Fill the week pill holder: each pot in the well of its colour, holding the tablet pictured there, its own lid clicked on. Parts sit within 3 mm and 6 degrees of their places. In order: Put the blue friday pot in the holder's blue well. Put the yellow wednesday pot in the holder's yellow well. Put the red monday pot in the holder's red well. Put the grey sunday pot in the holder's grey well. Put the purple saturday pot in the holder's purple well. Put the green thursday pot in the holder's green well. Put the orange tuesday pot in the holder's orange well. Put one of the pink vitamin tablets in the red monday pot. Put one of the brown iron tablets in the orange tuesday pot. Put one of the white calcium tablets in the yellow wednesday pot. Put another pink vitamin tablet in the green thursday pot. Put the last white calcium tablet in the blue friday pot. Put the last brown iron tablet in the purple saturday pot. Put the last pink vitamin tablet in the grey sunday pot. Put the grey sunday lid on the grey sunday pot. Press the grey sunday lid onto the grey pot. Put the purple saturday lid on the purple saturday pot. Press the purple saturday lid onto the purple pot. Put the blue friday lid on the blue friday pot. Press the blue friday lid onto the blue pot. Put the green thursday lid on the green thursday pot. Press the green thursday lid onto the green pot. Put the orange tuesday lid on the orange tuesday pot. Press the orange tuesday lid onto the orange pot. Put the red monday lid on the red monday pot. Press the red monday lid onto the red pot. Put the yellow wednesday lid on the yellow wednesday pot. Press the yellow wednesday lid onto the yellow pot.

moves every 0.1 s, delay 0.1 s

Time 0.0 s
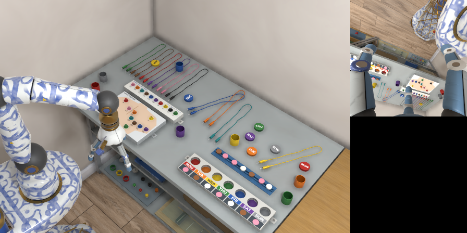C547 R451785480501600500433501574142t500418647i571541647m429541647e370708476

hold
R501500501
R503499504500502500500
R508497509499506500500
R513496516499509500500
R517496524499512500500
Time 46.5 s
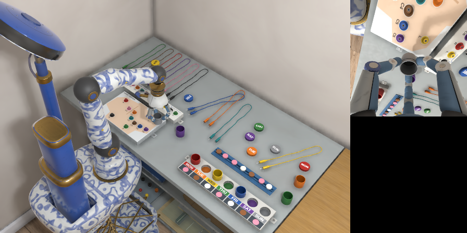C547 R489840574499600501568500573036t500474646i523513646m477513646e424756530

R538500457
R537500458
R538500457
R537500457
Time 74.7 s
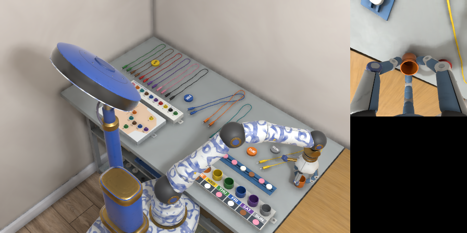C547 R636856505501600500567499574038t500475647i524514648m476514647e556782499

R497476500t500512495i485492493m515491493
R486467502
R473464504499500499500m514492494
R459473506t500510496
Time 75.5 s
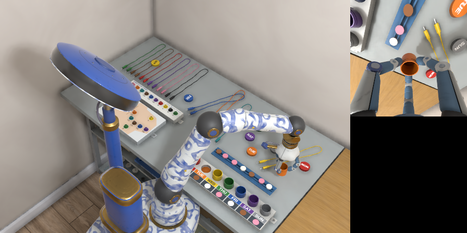C547 R609841509503600500567498574036t500476646i523514647m476514646e528763495

R444499507499500500500
R445499508499500500500
R445500508499500499500
R445500508
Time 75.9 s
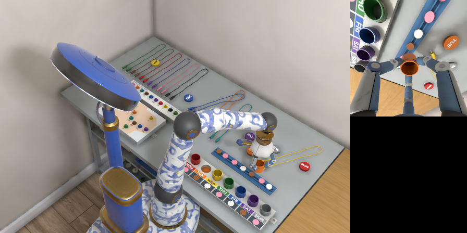C547 R588841513505600499567497574036t500476646i523514647m476514646e513758488

R445500508500500500500
R445500508500500500500
R445500507499500500500
R445500507499500500500
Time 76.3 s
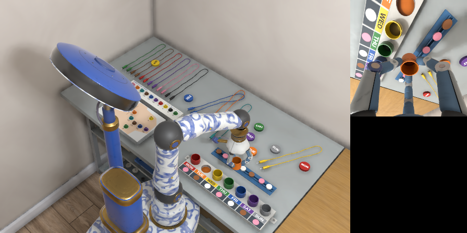C547 R562841517507600499567496574036t500476646i523514647m476514646e494756472

R446501508
R451506507500500500500
R458512506
R472516504500500500500
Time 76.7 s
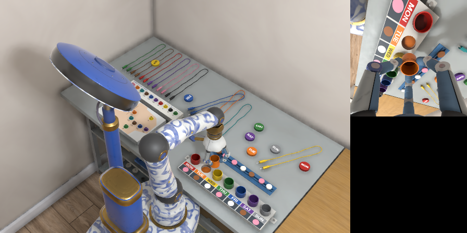C547 R542844520509600498567495574036t500476646i523514647m476514646e484759463

R486517502
R495511501
hold
R500500501500500500500
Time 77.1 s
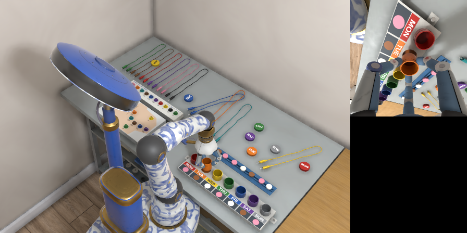C547 R538848521509600498567496574036t500476646i523514647m476514646e484759462

hold
hold
hold
R500504500501500500500
R499508500502500500500
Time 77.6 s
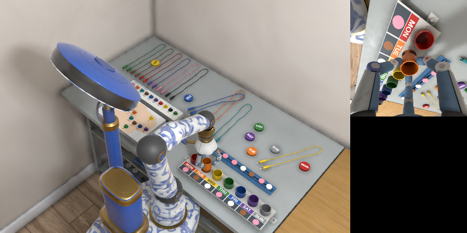C547 R538848521509600498567495574036t500476646i523514647m476514646e484759462

R499508500502500500500
R500506500
R500504500501500501500
R500504500501500502500
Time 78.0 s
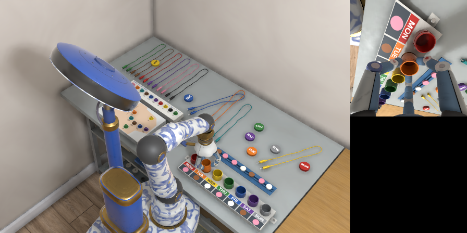C547 R538852521509600500567494574036t500476646i523514647m476514646e484759463

R501505499501500504500
R502507499501500506500
R502506500501500505500
R502505500500500503500
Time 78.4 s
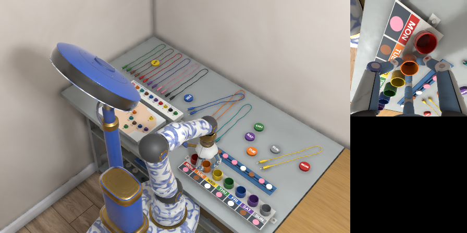C547 R538854521502600502567497574036t500476646i523514647m476514646e487758465

hold
hold
hold
Rt500507497i489494495m511494495
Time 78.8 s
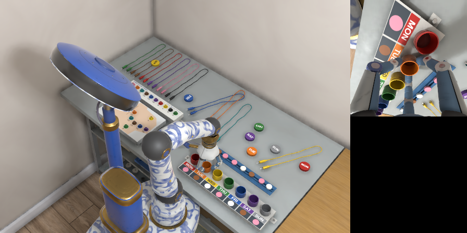C547 R538855521501600502567498574036t500476646i523514647m476514646e488757466

Rt500502499i496498499m504498499
Rt500499500i501500500m499500500
Rt500499500i501501500m499501500
Rt500499500i501501500m499501500
Rt500498500i502501500m498501500
